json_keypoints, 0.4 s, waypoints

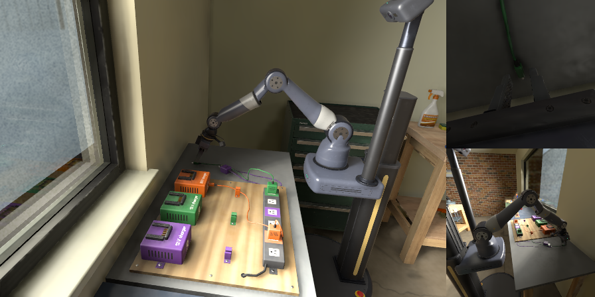R 711 1 36, 36 2 -93, -5 100 1, 30. Base. Camera 447 1289 693, 10 -91 -41, -99 -13 4
{"arm": {"points": [668.3, -1.9, 147.6, 712.5, -24.2, 35.5, 710.0, 25.9, 35.7]}, "base": [0.0, 0.0, 0.000]}

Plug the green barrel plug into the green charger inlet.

{"arm": {"points": [686.6, -0.9, 148.2, 717.2, -19.0, 32.0, 715.6, 20.1, 32.1]}}
